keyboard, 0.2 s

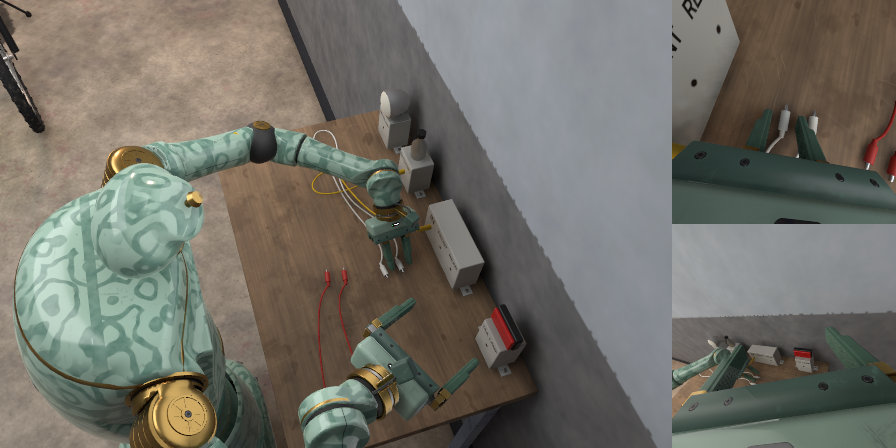R 145 792 331, 71 25 66, 67 4 -74, 110. L 150 1210 692, 22 82 -53, -93 1 -38, 34. Base. Camera 1226, 0 84 55, 100 0 0

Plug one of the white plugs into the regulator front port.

L> x34
